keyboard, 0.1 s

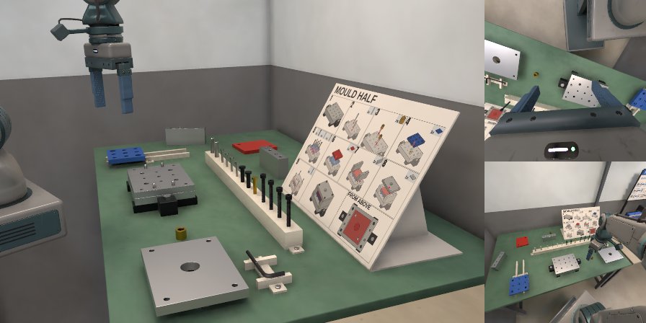R -267 151 931, 0 100 0, -68 0 73, 104. Base. Camera 1263, -1 29 96, 100 3 0

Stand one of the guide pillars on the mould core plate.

> d8 f3 w17 e1 x12
